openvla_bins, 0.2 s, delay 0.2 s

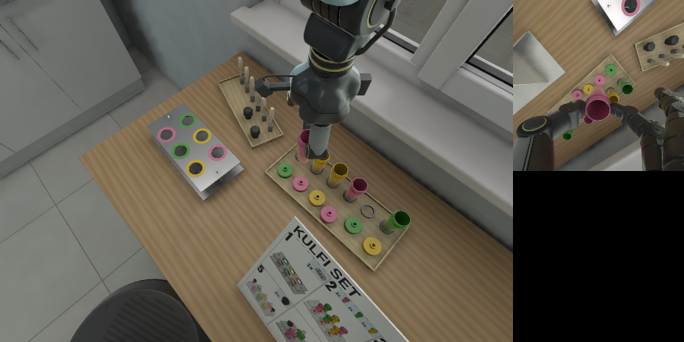R 105 -69 506, 3 44 90, 2 -90 44, 33, tips 0 -30 175, 30 95 176, 0 26 177, -30 95 176. Base. Camera 689, -2 -44 -90

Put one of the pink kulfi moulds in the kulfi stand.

89 115 135 128 128 128 29 128 128 128 128 128 128 128 128 128 128 128 128 128 128 128
